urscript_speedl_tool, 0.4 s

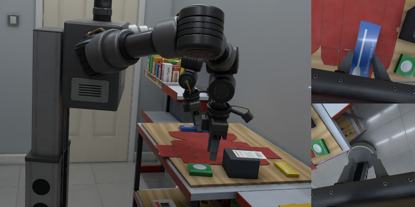R 202 406 1136, 0 99 17, 1 17 -99, 40. L 215 471 1619, 29 96 4, 10 1 -99, 44. Base. Camera 599, 2 23 97, 100 -8 0

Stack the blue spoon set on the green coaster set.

speedl(in_tool([0.000, 0.000, 0.000, 0.00, 0.00, 0.00]), a=5) # right
rq_move(162) # right
speedl(in_tool([-0.030, 0.286, -0.009, -0.05, 0.01, 0.11]), a=5) # left
rq_move(166) # left
set_base([0.000, 0.000, 0.000])
